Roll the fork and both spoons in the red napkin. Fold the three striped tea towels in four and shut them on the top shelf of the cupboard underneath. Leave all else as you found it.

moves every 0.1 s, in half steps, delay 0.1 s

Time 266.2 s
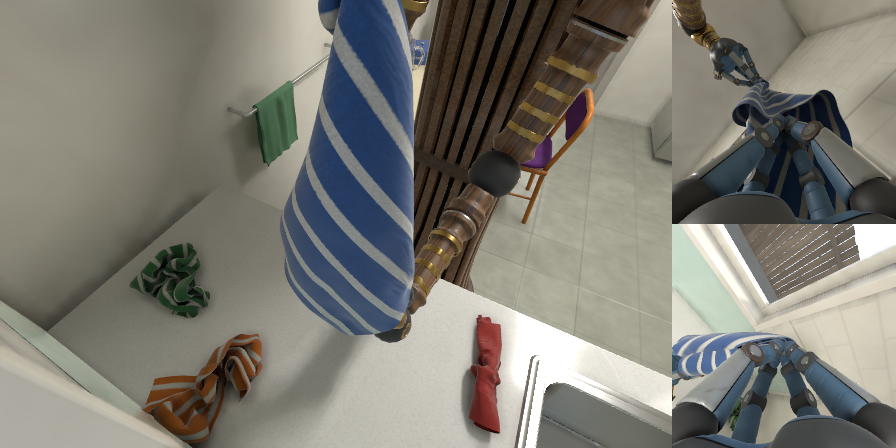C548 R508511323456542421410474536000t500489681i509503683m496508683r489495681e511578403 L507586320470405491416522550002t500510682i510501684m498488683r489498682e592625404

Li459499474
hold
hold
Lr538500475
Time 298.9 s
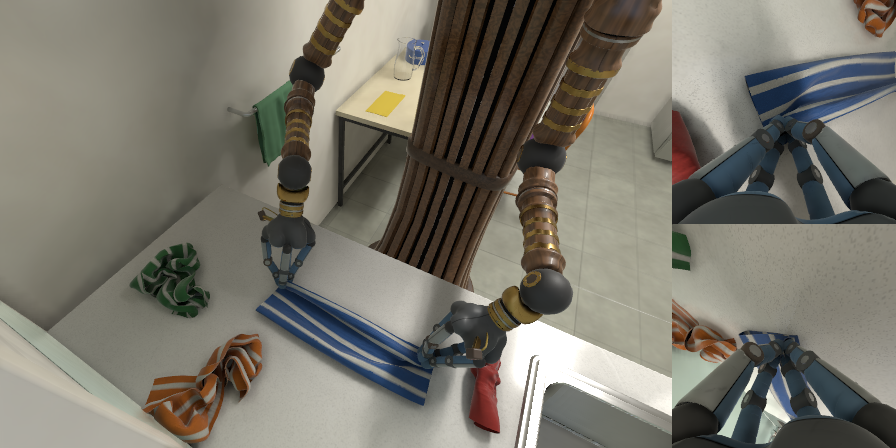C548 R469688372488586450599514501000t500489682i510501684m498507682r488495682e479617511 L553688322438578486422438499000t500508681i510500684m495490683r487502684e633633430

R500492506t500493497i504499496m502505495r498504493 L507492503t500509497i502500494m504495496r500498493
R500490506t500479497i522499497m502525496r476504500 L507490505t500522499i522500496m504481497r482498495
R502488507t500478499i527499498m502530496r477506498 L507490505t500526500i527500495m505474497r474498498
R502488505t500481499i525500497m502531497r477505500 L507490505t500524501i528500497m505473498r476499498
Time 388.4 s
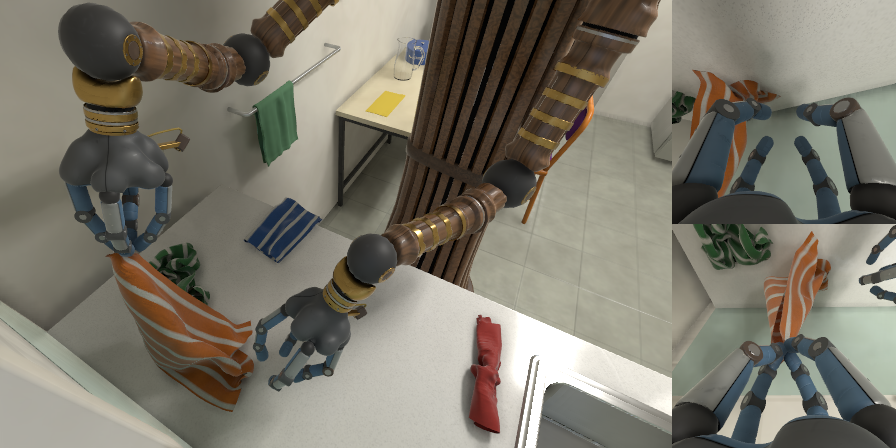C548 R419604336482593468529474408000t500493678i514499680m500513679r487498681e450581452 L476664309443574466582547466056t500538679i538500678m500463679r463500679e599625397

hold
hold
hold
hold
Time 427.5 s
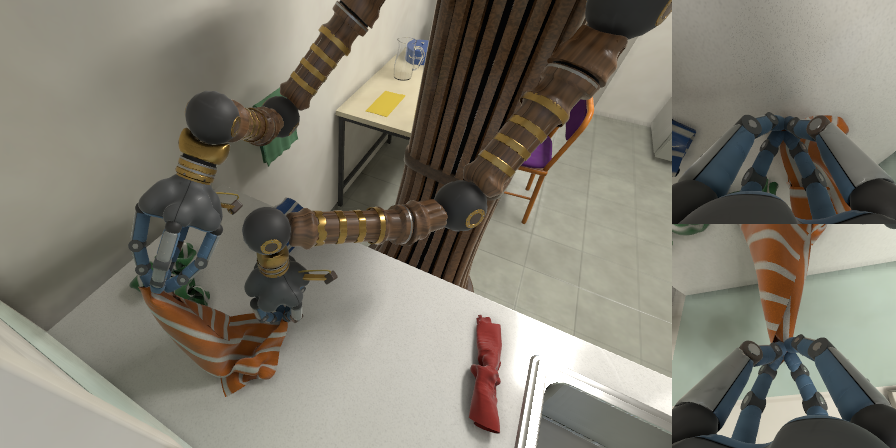C548 R429622329466570438525443422002t500492678i514499680m500514680r486498681e464624463 L473679344499600496570498429002t500510679i511501679m500489679r487496678e569628382

R532506518502500501500e505508508 L553470479486510503500
R530508516503500499500 L553470479486510503500
R528508515 L552470477486510503500
R530508516 L553472478487510501500
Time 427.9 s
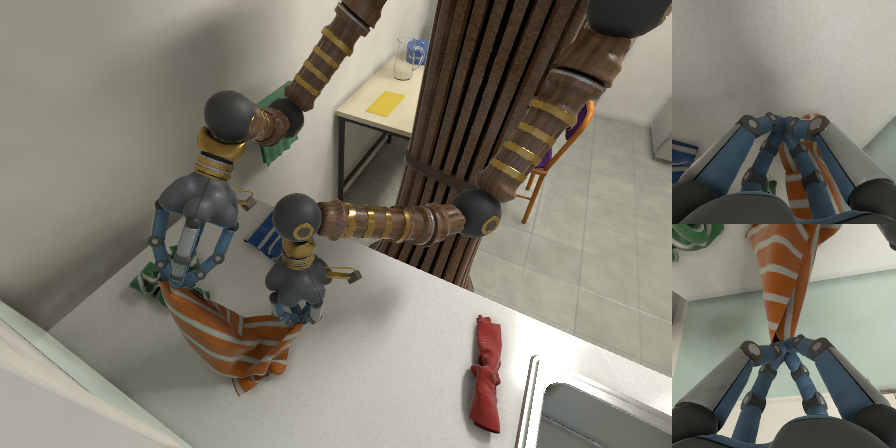C548 R435623333466571438525443421002t500492678i514499680m500514680r486498681e466627465 L484672339495599486565493424002t500510679i511501679m500489679r487496678e579634383

R532508518 L553472479487510501500
R532508518 L553470479486508503500
R532506518503500499500 L553470479486508503500
R530506516 L553470478486510503500
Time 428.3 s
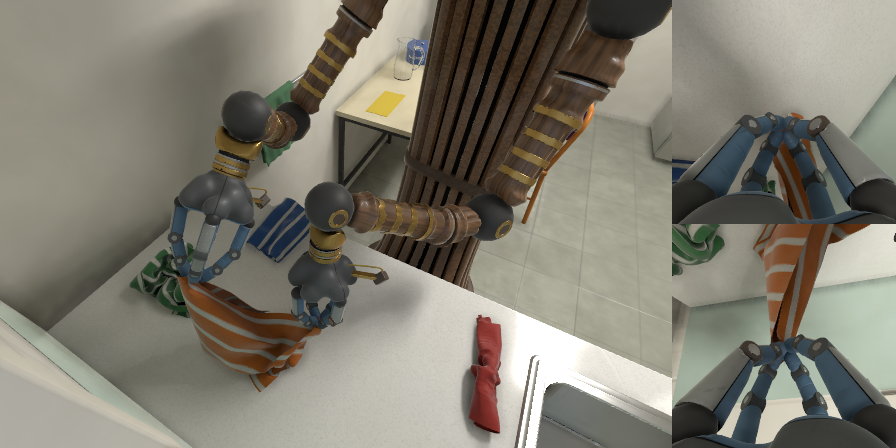C548 R441626337466571439525444421002t500492678i514499680m500514680r486498681e470631468 L494666334491597477559486421002t500510679i511501679m500489679r487496678e588640385

R530506516 L552470477486510503500
R530508516 L551472479487510501500
R530508518 L553470479485508501500
R530508518503500499500 L553470479484508502500
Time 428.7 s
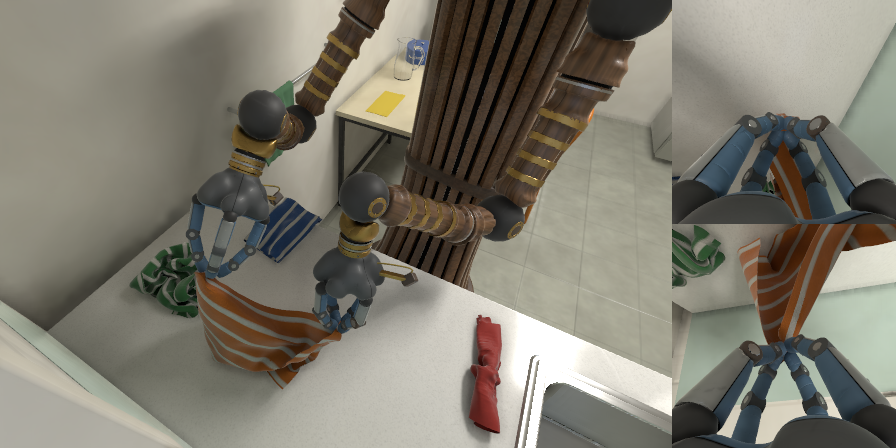C548 R446627340466572439524444421002t500492678i514499680m500514680r486498681e474634470 L504660329487594469554480418001t500510679i511501679m500489679r487496678e597644388

R530508518 L553472479486510503500
R530506518 L553472479486510503500
R532508518 L553470479486508503500
R530508518e512510509 L551470479486508503500
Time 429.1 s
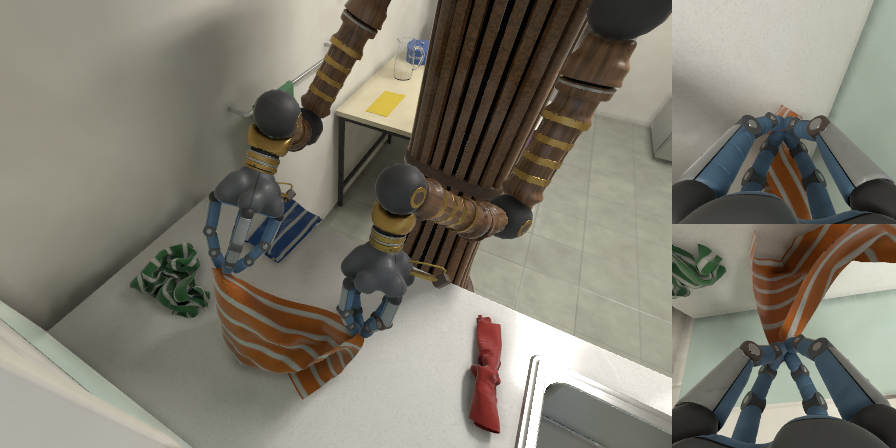C548 R453629344467573440524445420002t500492678i514499680m500514680r486498681e478637472 L516653324482589459548471417001t500510679i511501679m500489679r487496678e605648392

R530508516 L551470479486510503500
R530508518503500499500 L551470479486510503500
R530506518 L553472478486508503500
R530508518 L553472478486508503500
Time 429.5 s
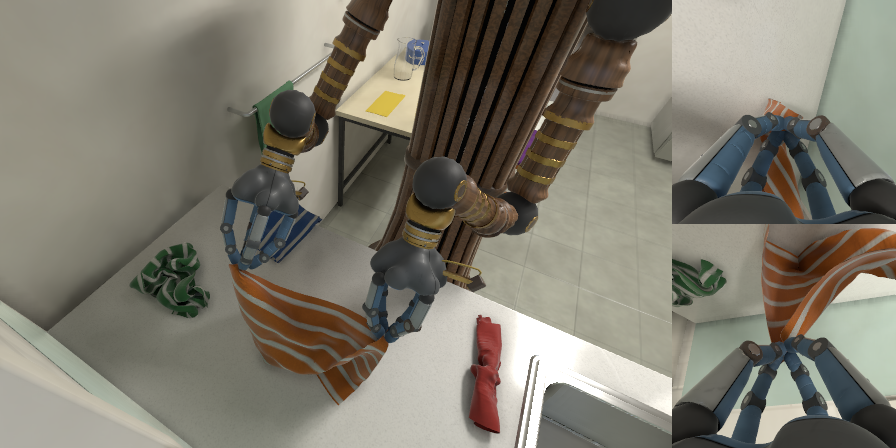C548 R459631348467573440524445420002t500492678i514499680m500514680r486498681e482640474 L527647319476584451543464417001t500510679i510501679m500489679r487496678e612651398

R530508518 L553470479484510502500
R530508518 L551470479484508502500
R526506516503500499500 L545474483488508504500
R521504512 L538478485490506503500
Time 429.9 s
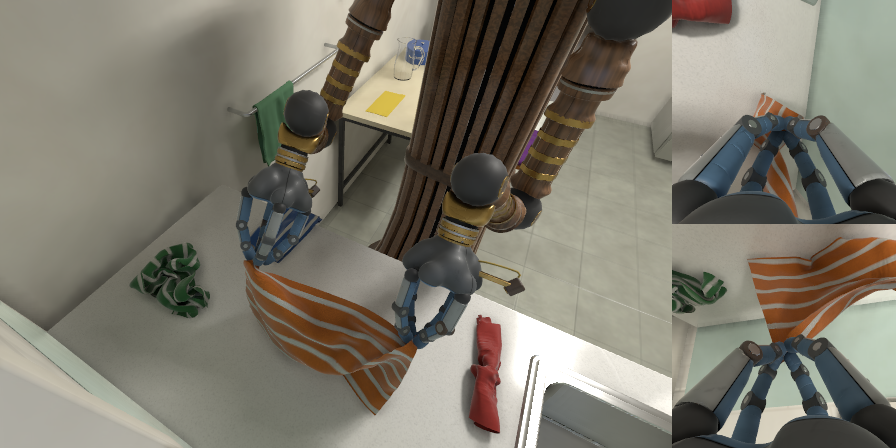C548 R465633352467573441524446420002t500492678i514499680m500514680r486498681e488644477 L538640313471578445538456418001t500510679i510501678m500489679r487496678e617653404

R515504510 L528484487490504503500
R510504508 L517490494
R507500505 L509494499497502501500
hold
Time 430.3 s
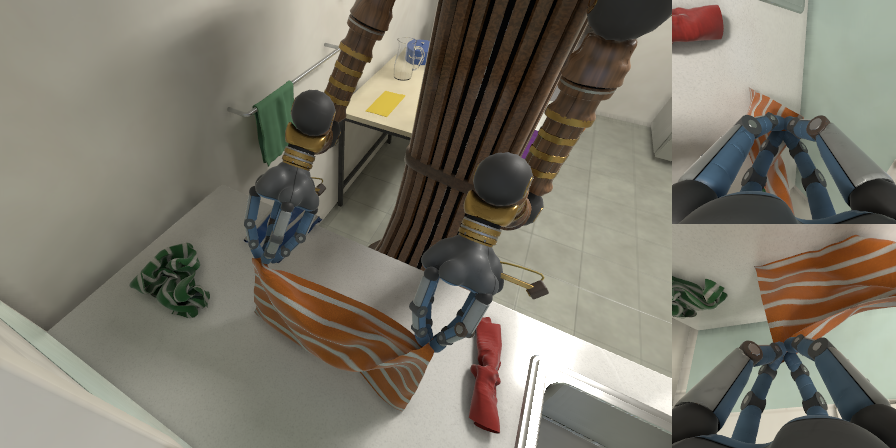C548 R468634353467574441524446419002t500492678i514499680m500514680r486498681e491645477 L543637311467575442536453419001t500510679i510501678m500489679r487496678e620654408

hold
hold
hold
hold
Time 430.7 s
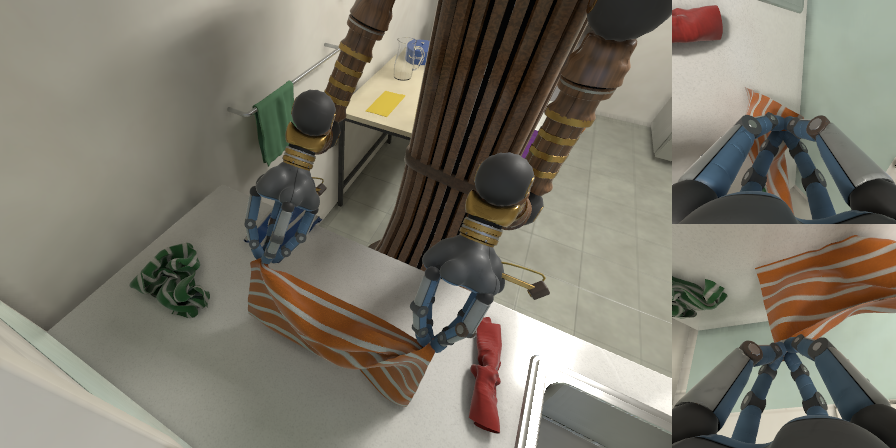C548 R468634353468574441524446419002t500492678i514499680m500514680r486498681e491645477 L543637311467574442536453419001t500510679i510501678m500489679r487496678e620654408

R500498504
L501498503
hold
hold
hold
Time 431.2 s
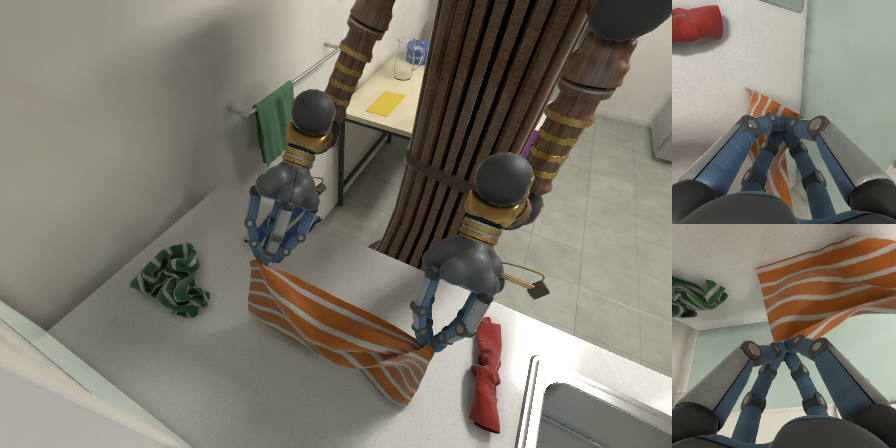C548 R468634354468574441524446419002t500492678i514499680m500514680r486498681e491645478 L543637311467574442536453419001t500510679i510501678m500489679r487496678e620654408

R502494501 L501496503
R502484501e496482500 L501484503e498484499
R501468503e497464501 L501466503e498466499
R501452503e496454500 L503452503e498456495
R501444503e489452494 L503446503e496456488
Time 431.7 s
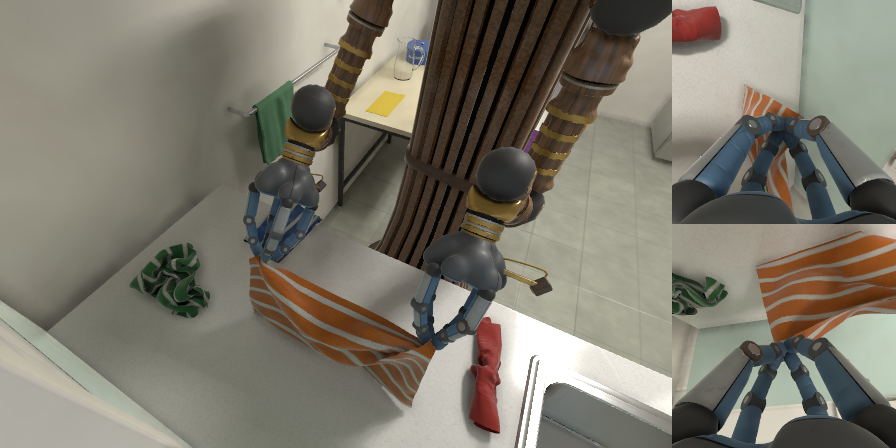C548 R468631353468574441524446419002t500492678i514499680m500514680r486498681e491642478 L543633311467574442536453419001t500510679i510501678m500489679r487496678e620650408

R501450503e491454495 L502452501e497458490
R502458501e496458499 L500458500e498458495
R502460501e498458499 L502458501e498458495
R501458503e498458499 L501456503e499458497
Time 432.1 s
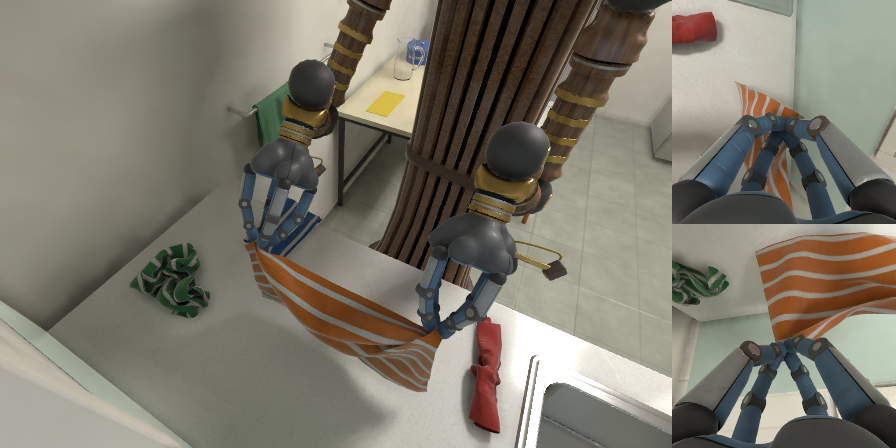C548 R468620353468574441524446419002t500492678i514499680m500514680r486498681e490632477 L543623311467574442536453419001t500510679i510501678m500489679r487496678e620641407

R501460503e499458502 L501460503e500458500
R501470503e507462505 L501470503e503460508
R501484503e507478505 Le502476505
hold
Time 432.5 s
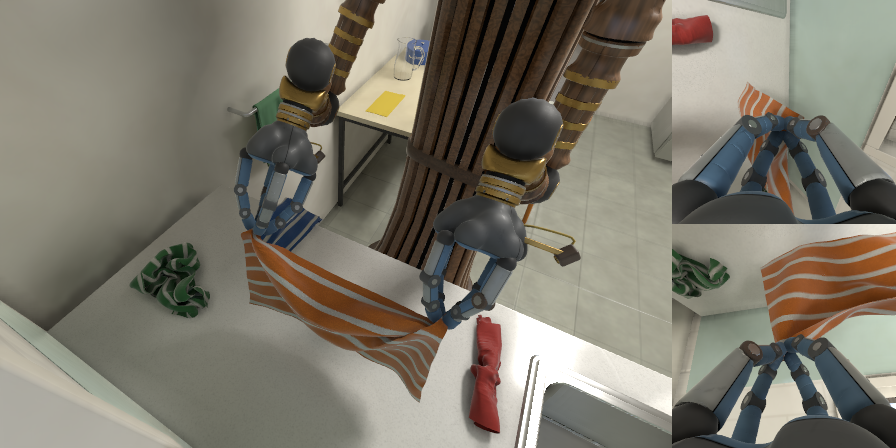C548 R468612353468574441524446419002t500492678i514499680m500514680r486498681e491623477 L543615311467574442536453419001t500510679i510501678m500489679r487496678e620632408

R502500501
L502496501
hold
hold
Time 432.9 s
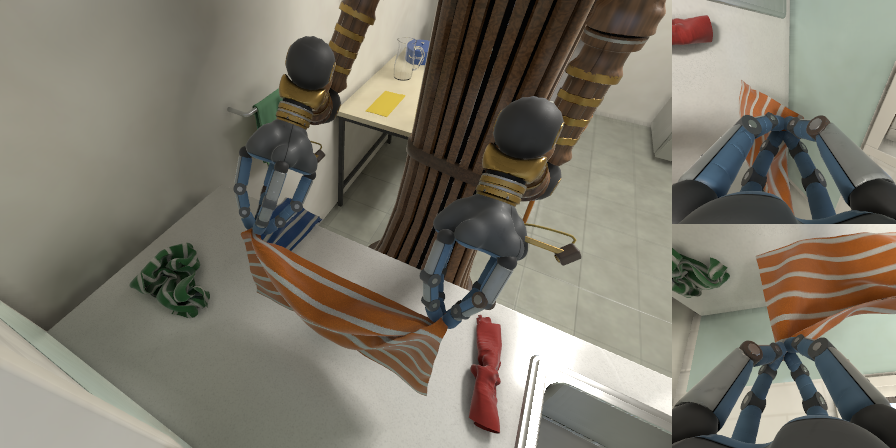C548 R468612353468574441524446419002t500492678i514499680m500514680r486498681e491622478 L543615311467574442536453419001t500510679i510501678m500489679r487496678e620631409

hold
hold
hold
hold
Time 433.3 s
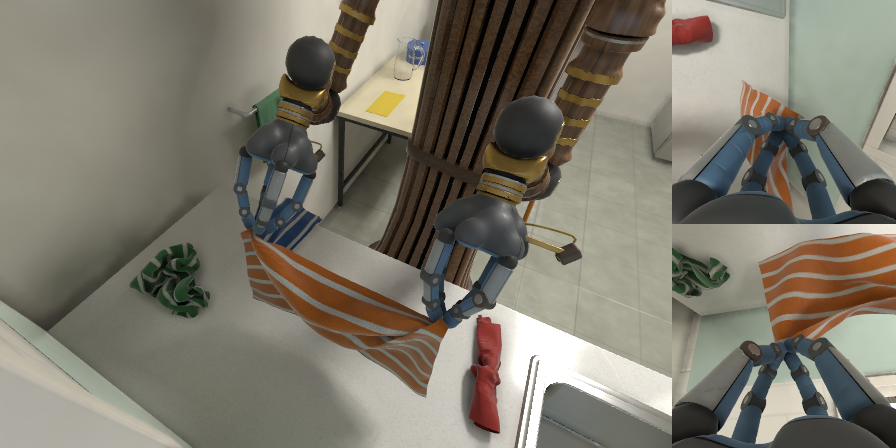C548 R468612353468574441524446419002t500492678i514499680m500514680r486498681e491623478 L543615311467574442536453419001t500510679i510501678m500489679r487496678e620631409

hold
hold
hold
hold
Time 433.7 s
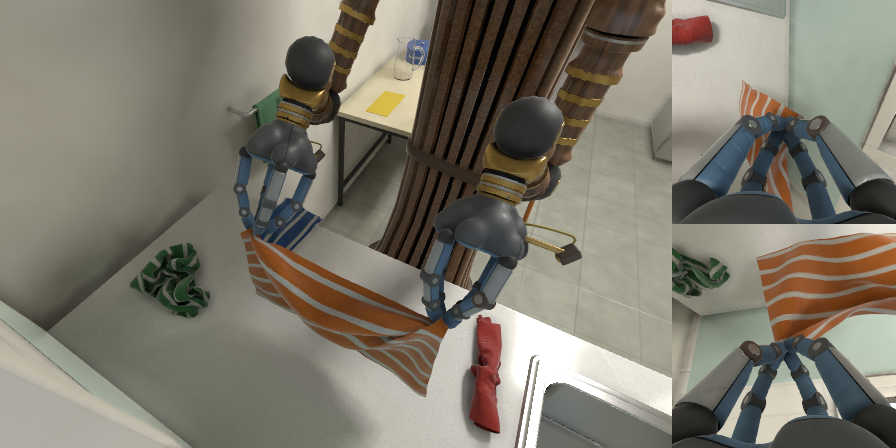C548 R468612353468574441524446419002t500492678i514499680m500514680r486498681e491623478 L543615311467574442536453419001t500510679i510501678m500489679r487496678e620631409

hold
hold
hold
hold
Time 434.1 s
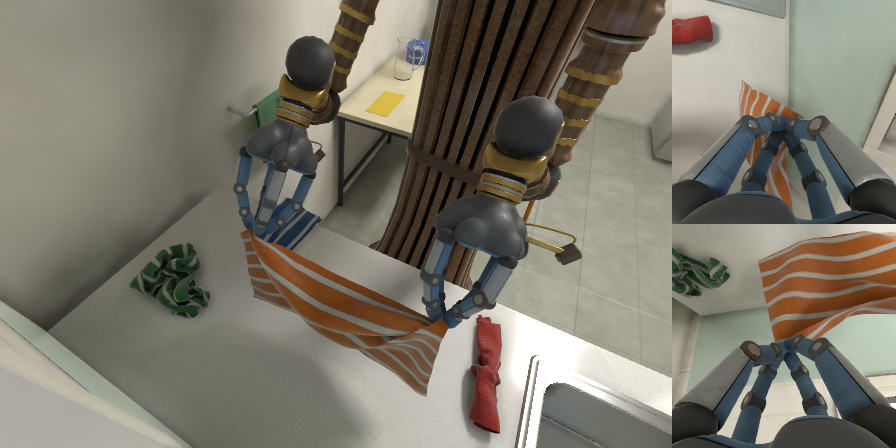C548 R468612353468574441524446419002t500492678i514499680m500514680r486498681e491623478 L543615311467574442536453419001t500510679i510501678m500489679r487496678e620631409

hold
hold
hold
hold
hold
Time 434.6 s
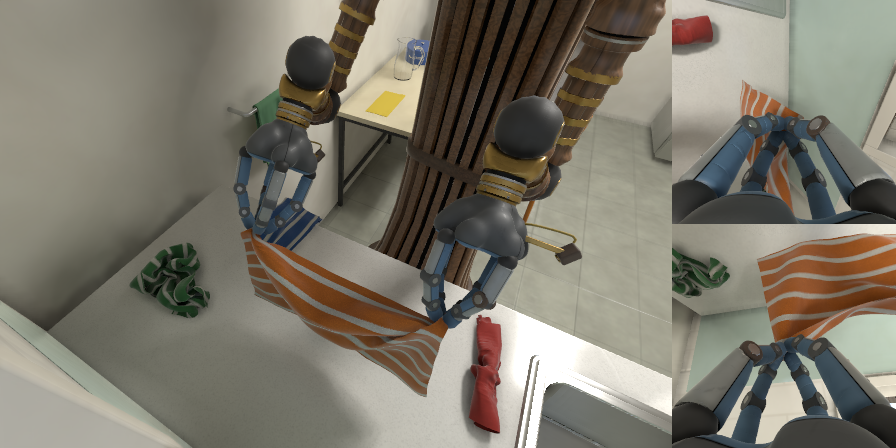C548 R468612353468574441524446419002t500492678i514499680m500514680r486498681e491622478 L543615311467574442536453419001t500510679i510501678m500489679r487496678e620631409

hold
hold
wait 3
R506500513 L509500510
R510504523 L514504520
